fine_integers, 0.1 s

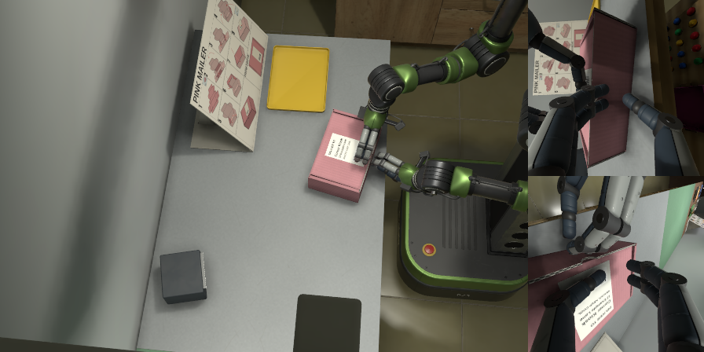R 433 92 102, 21 72 -66, 9 66 75, 29, tips 0 -23 145, 12 23 147, -12 23 146. L 380 90 48, 75 -50 -44, -44 13 -89, 18, tips 0 18 145, 12 -18 147, -12 -17 146. Base. Camera 518 962 1831, 10 -41 -91, -99 -10 -6
43279,9237,10226,2496,27154,12093,2876,0,-2299,14485,1151,2278,14695,-1152,2295,14641,38007,8952,4790,-12493,19893,-13382,1848,0,1806,14538,1152,-1786,14650,-1151,-1719,14644,0,0,0

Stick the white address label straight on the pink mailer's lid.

43244,9263,9847,2505,27171,12093,3170,0,-2638,14639,1151,2290,14689,-1151,2308,14635,38031,8959,4765,-12496,19895,-13382,1872,0,1761,14568,1152,-1750,14639,-1152,-1716,14683,7,0,0
